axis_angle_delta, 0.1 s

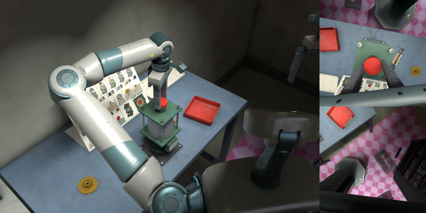R 455 -345 419, 1 0 -100, 0 -100 0, 128. L 533 194 296, 1 0 -100, -87 50 -1, 52. Base. Camera -313 318 1088, 71 -10 -69, -14 -99 0

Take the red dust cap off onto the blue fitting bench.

right position: 0.0 0.0 0.0
left position: -0.1 0.2 2.1; rotation: 0.01 0.04 1.00 1.5; gripper: 4.2
base: 0.0 0.0 0.0
